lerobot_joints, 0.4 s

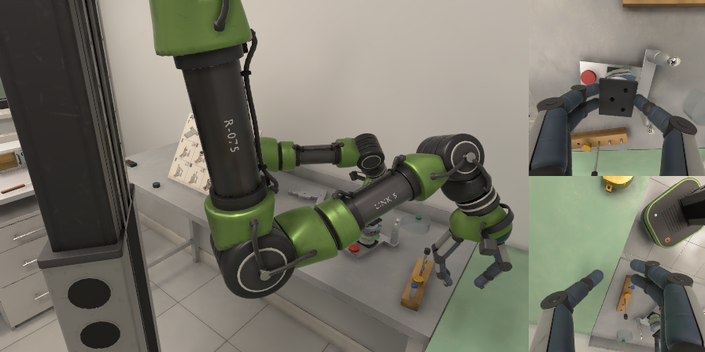R joints -6 1 111 -23 -79 -147, 519 -220 217, 0 0 -100, -86 50 0, 37, tips 0 -27 145, 12 26 147, -12 26 147. L joints -10 9 82 -25 -61 -139, 576 176 101, -3 0 -100, 90 43 -2, 42, tips 0 30 145, 12 -30 146, -12 -29 146. Torso joints 826. Base. Camera 47 -609 639, 23 88 -41, 97 -25 0
{"right_j1.pos": -5.7, "right_j2.pos": 1.5, "right_j3.pos": 111.1, "right_j4.pos": -22.8, "right_j5.pos": -79.4, "right_j6.pos": -146.7, "right_grip.pos": 29, "right_thumb_x.pos": 0.0, "right_thumb_y.pos": -27.4, "right_thumb_z.pos": 145.4, "right_index_x.pos": 11.5, "right_index_y.pos": 26.4, "right_index_z.pos": 146.6, "right_middle_x.pos": -11.5, "right_middle_y.pos": 26.1, "right_middle_z.pos": 146.8, "left_j1.pos": -9.8, "left_j2.pos": 9.4, "left_j3.pos": 82.2, "left_j4.pos": -24.9, "left_j5.pos": -61.1, "left_j6.pos": -138.7, "left_grip.pos": 34, "left_thumb_x.pos": 0.0, "left_thumb_y.pos": 30.1, "left_thumb_z.pos": 144.6, "left_index_x.pos": 11.5, "left_index_y.pos": -29.5, "left_index_z.pos": 146.2, "left_middle_x.pos": -11.5, "left_middle_y.pos": -29.3, "left_middle_z.pos": 146.4, "t1.pos": 826.1, "forward.pos": 0.0, "left.pos": 0.0, "turn_left.pos": 0.0}

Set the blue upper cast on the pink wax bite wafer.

{"right_j1.pos": -5.7, "right_j2.pos": 1.5, "right_j3.pos": 111.1, "right_j4.pos": -22.8, "right_j5.pos": -79.4, "right_j6.pos": -146.7, "right_grip.pos": 29, "right_thumb_x.pos": 0.0, "right_thumb_y.pos": -27.6, "right_thumb_z.pos": 145.0, "right_index_x.pos": 11.5, "right_index_y.pos": 26.3, "right_index_z.pos": 146.7, "right_middle_x.pos": -11.5, "right_middle_y.pos": 26.5, "right_middle_z.pos": 146.9, "left_j1.pos": -9.7, "left_j2.pos": 9.4, "left_j3.pos": 82.1, "left_j4.pos": -24.6, "left_j5.pos": -60.8, "left_j6.pos": -139.3, "left_grip.pos": 36, "left_thumb_x.pos": 0.0, "left_thumb_y.pos": 32.1, "left_thumb_z.pos": 144.8, "left_index_x.pos": 11.5, "left_index_y.pos": -32.3, "left_index_z.pos": 146.3, "left_middle_x.pos": -11.5, "left_middle_y.pos": -32.2, "left_middle_z.pos": 146.5, "t1.pos": 826.0, "forward.pos": 0.0, "left.pos": -0.1, "turn_left.pos": 0.0}
